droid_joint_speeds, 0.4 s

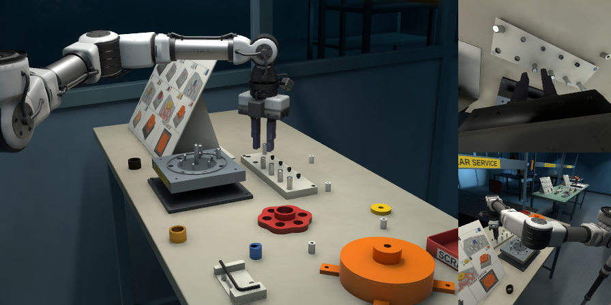R joints -55 99 93 82 -99 -90 -62, 806 145 77, -1 1 -100, 57 -82 -1, 26. Torso joints 621. Base. Camera 266 -966 490, 36 87 -33, 92 -39 -3

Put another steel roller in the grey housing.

[-0.02, -0.05, 0.08, 0.04, 0.03, 0.12, -0.01, 0.77, 0.000, 0.000, 0.000, 0.000]
